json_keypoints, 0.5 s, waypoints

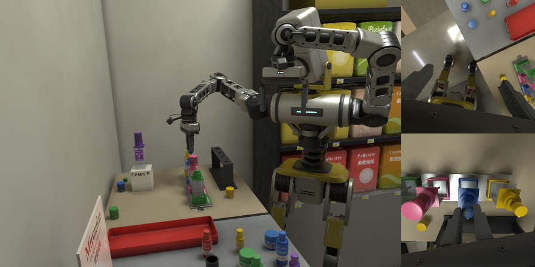R 210 -476 1003, 1 0 -100, -59 -81 0, 18. L 403 -8 1237, 0 0 -100, 0 -100 0, 110. Base. Camera 1290 244 1395, -83 -51 -24, -51 86 -5
{"right": {"points": [209.1, -475.8, 1122.8, 221.1, -460.9, 1002.8, 198.7, -491.8, 1002.8]}, "left": {"points": [402.9, -8.3, 1357.2, 402.9, -73.5, 1237.3, 402.9, 56.5, 1237.1]}, "base": [0.0, 0.0, 0.000]}

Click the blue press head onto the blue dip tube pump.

{"right": {"points": [209.9, -475.6, 1100.4, 218.4, -463.9, 980.4, 201.7, -487.1, 980.3]}, "left": {"points": [403.5, -10.2, 1356.7, 403.4, -75.3, 1236.7, 403.3, 54.7, 1236.6]}, "base": [0.0, 0.1, -0.001]}
